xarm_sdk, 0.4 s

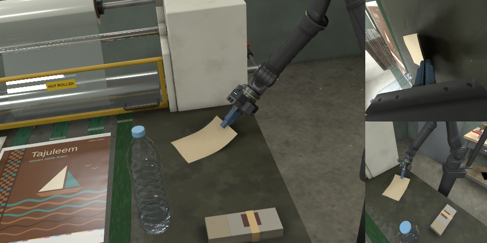R 524 219 41, 32 70 -64, -27 -58 -77, 2. Camera -194 1191 852, 58 -61 -54, -77 -63 -10
arm.set_servo_cartesian([524.5, 218.7, 41.3, -129.8, 0.1, -24.8])
arm.set_gripper_position(13)

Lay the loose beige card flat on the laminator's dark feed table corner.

arm.set_servo_cartesian([521.7, 213.1, 20.1, -129.9, 0.1, -24.8])
arm.set_gripper_position(121)
